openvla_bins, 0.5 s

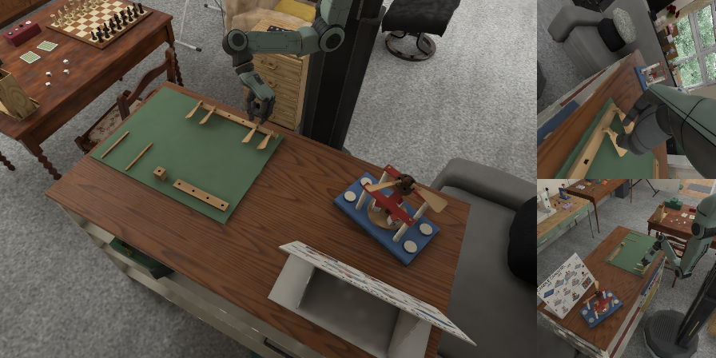R -41 -217 1229, -20 82 54, 88 40 -27, 9, tips 19 36 149, 21 76 150, 8 53 90, -13 48 79. Base. Camera 1851, 2 -57 -82

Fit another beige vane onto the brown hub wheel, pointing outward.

126 133 137 128 128 128 19 128 128 128 128 128 128 128 128 128 128 128 128 128 128 128
